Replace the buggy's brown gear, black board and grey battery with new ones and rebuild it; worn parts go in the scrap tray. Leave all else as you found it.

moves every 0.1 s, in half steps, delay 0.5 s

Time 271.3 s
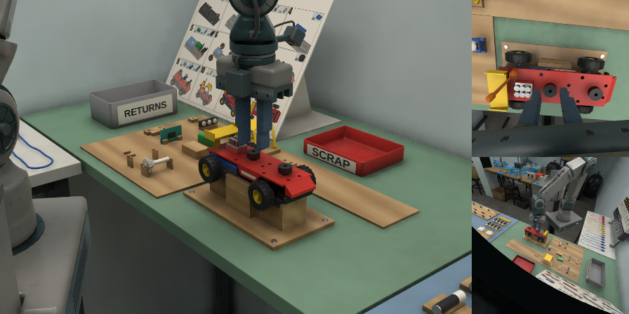C523 R505592485500600500575500434027e432483483

hold
hold
hold
R500500500500482500500
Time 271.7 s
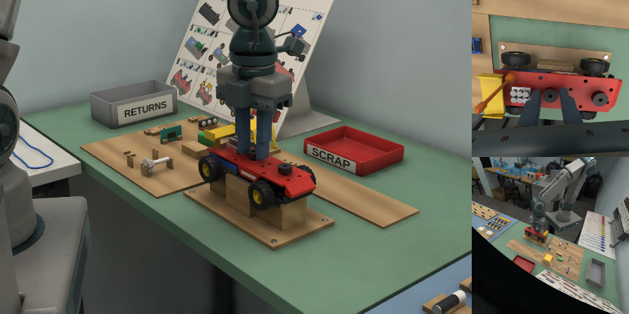C523 R505596485500600500575500434027e434484485

R500500500500436500500
R500500500500396500500
R500500500500380500500
R500500500500380500500
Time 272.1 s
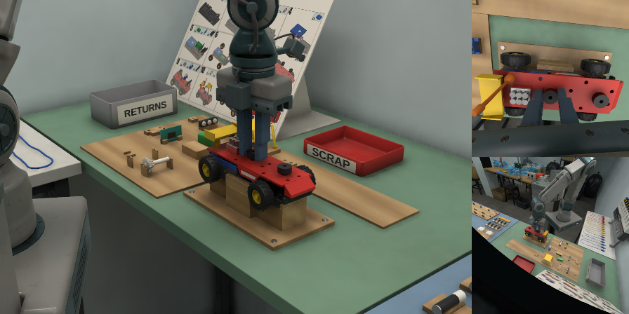C523 R505596485500600500575500434020e435484485

R500500500500380500500
R500500500500378502500
R500500500500378502500
R500500500500378502500
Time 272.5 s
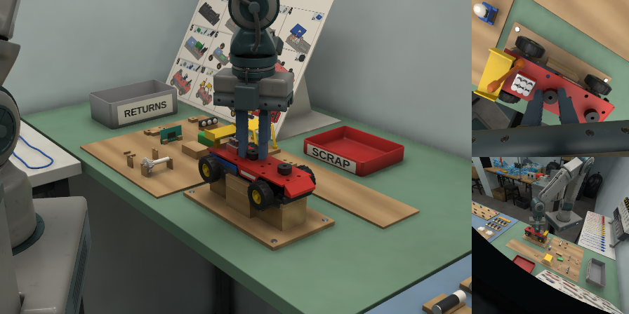C523 R505596485500600500598500481020e436483481

R500500500502378502500
R500500500500380502500
R500500500500380500500
R500500500500378500500
